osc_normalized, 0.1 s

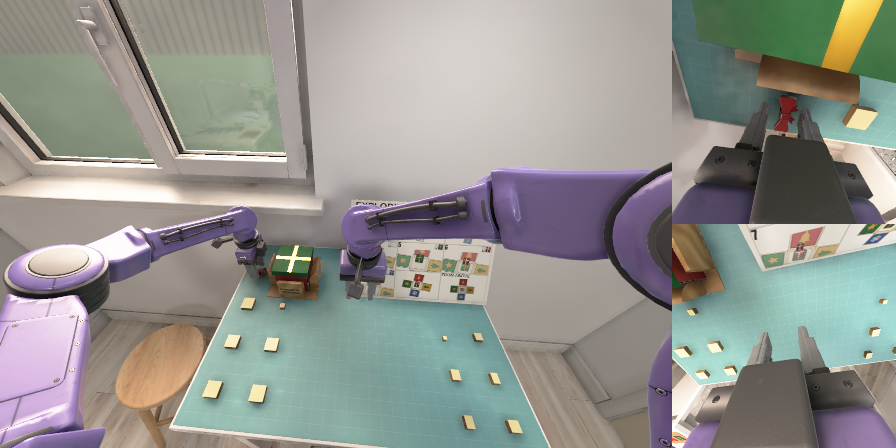R 451 -28 153, 0 0 -100, 0 -100 0, 40. L 599 306 30, 0 0 -100, -100 -1 0, 44. Base. Camera 135 6 626, 77 6 -64, 7 -100 0

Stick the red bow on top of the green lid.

[0.000, 0.000, 0.000, 0.000, 0.000, 0.000, 0.15, 0.000, 0.000, 0.000, 0.000, 0.000, 0.000, 0.76, 0.000, 0.000, 0.000]
